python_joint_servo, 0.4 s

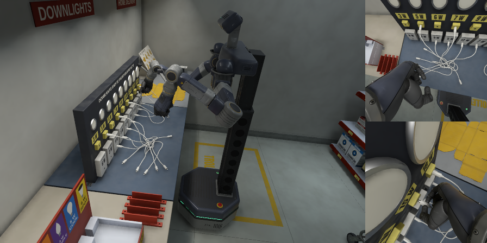R joints 9 50 -39 78 16 -100 127, 611 -80 169, 38 54 -75, 13 -84 -53, 0, tips 20 35 105, 19 56 107, 7 45 63, -11 43 56, -22 41 51. L joints 91 83 -63 102 93 -105 55, 354 383 301, -27 -51 -82, -69 -49 53, 10, tips 17 -29 106, 18 -65 108, 6 -44 74, -10 -40 66, -21 -39 59. Torso joints 643. Base. Camera 227 1400 850, 3 -86 -50, -99 -8 8
right.servo_j([0.149, 0.872, -0.676, 1.370, 0.282, -1.749, 2.208])
right.gripper.move(0.000)
right.move_thumb(0.020, 0.035, 0.105)
right.move_index(0.019, 0.056, 0.107)
right.move_middle(0.007, 0.045, 0.063)
right.move_ring(-0.011, 0.043, 0.056)
right.move_little(-0.022, 0.041, 0.051)
left.servo_j([1.581, 1.456, -1.106, 1.785, 1.629, -1.824, 0.962])
left.gripper.move(0.010)
left.move_thumb(0.017, -0.029, 0.106)
left.move_index(0.018, -0.065, 0.108)
left.move_middle(0.006, -0.044, 0.074)
left.move_ring(-0.010, -0.040, 0.066)
left.move_little(-0.021, -0.039, 0.059)
torso.move(0.643)
base.move(0.000, 0.000, 0.000)

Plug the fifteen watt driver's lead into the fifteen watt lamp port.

right.servo_j([0.145, 0.887, -0.668, 1.366, 0.288, -1.763, 2.205])
right.move_thumb(0.024, 0.061, 0.088)
right.move_index(0.025, 0.034, 0.090)
left.servo_j([1.580, 1.457, -1.106, 1.786, 1.629, -1.824, 0.964])
left.move_index(0.017, -0.066, 0.108)
